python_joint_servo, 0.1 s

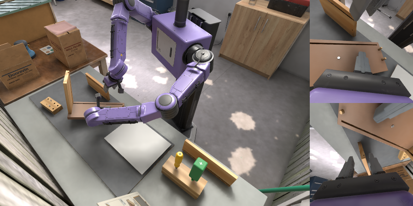R joints 132 -13 41 92 103 76 -50, 472 -26 885, 20 -40 -89, 96 25 10, 45. L joints 74 27 90 60 102 100 -133, 521 68 822, -45 -63 -63, -81 58 -1, 0. Torso joints 698. Base. Camera 644 773 1624, -35 -58 -74, -88 48 4
right.servo_j([2.301, -0.230, 0.721, 1.613, 1.803, 1.330, -0.873])
right.gripper.move(0.045)
left.servo_j([1.284, 0.479, 1.572, 1.046, 1.775, 1.738, -2.320])
left.gripper.move(0.000)
torso.move(0.698)
base.move(0.000, 0.000, 0.000)

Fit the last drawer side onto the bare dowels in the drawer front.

right.servo_j([2.242, -0.302, 0.698, 1.504, 1.714, 1.517, -1.032])
left.servo_j([1.282, 0.470, 1.564, 1.031, 1.767, 1.736, -2.322])
